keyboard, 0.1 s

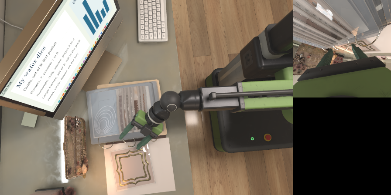R -73 925 -7, -58 61 -53, 80 34 -49, 72. Camera 973, -1 98 18, 100 1 0

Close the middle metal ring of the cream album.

> f1 s1
